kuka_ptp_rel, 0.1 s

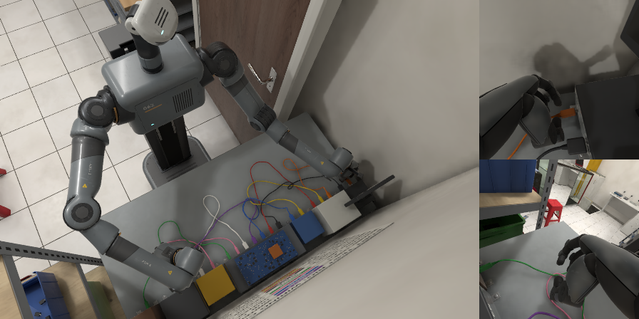R joints 73 52 -87 69 -94 104 12, 531 -279 126, 15 -20 -97, -91 -41 -6, 10, tips 17 28 107, 26 65 109, 6 44 75, -13 40 66. L joints 33 19 23 52 -16 -70 96, 625 562 40, 40 -16 -90, 22 -94 26, 8, tips 12 -30 106, 26 -64 109, 6 -45 68, -13 -42 60. Torso joints 766. Base. Camera 674 -148 1342, -27 25 -93, 53 85 7

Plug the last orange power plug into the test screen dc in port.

L: GRIP(8.2)
L: SET_middle({middle_x 0.0, middle_y 0.2, middle_z 2.7})
L: SET_ring({ring_x 0.1, ring_y 0.2, ring_z 2.4})
